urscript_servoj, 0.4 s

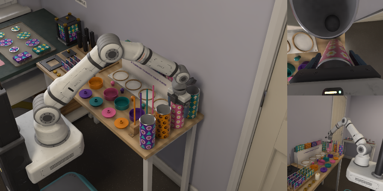R joints 28 42 85 0 52 -28, 603 -287 101, 0 0 -100, 0 -100 0, 94. Torso joints 429. Base. Camera -421 -1155 1359, 51 56 -66, 74 -67 0
servoj([0.4849, 0.7373, 1.4887, -0.0046, 0.9123, -0.4826])
rq_move(37)
set_torso([0.429])
set_base([0.000, 0.000, 0.0000])

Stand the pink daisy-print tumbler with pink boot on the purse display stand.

servoj([0.4846, 0.7384, 1.4872, -0.0047, 0.9129, -0.4823])
rq_move(158)
